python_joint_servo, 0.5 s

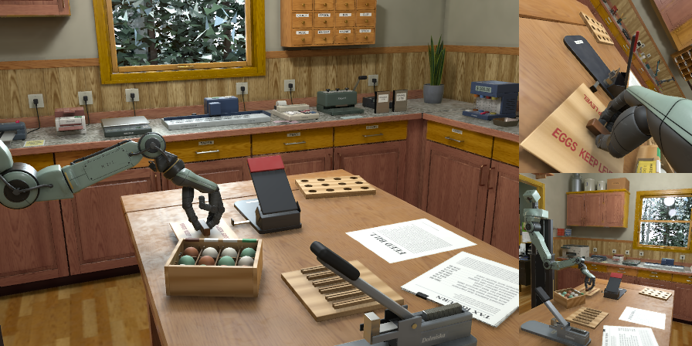R joints -75 24 83 -14 -70 -3, 294 628 48, 25 -7 -97, 29 96 0, 13, tips 19 37 148, 31 69 150, 8 70 149, -13 50 70. Torso joints 707. Base. Camera 1467 -41 574, -77 57 -27, 60 80 -2
arm.servo_j([-1.310, 0.427, 1.452, -0.242, -1.229, -0.050])
arm.gripper.move(0.013)
arm.move_thumb(0.019, 0.037, 0.148)
arm.move_index(0.031, 0.069, 0.150)
arm.move_middle(0.008, 0.070, 0.149)
arm.move_ring(-0.013, 0.050, 0.070)
torso.move(0.707)
base.move(0.000, 0.000, 0.000)

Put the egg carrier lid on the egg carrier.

arm.servo_j([-1.185, 0.546, 1.581, 0.051, -1.438, -0.475])
arm.gripper.move(0.000)
arm.move_thumb(0.021, 0.054, 0.143)
arm.move_index(0.029, 0.058, 0.147)
arm.move_middle(0.007, 0.063, 0.146)
arm.move_ring(-0.013, 0.051, 0.067)
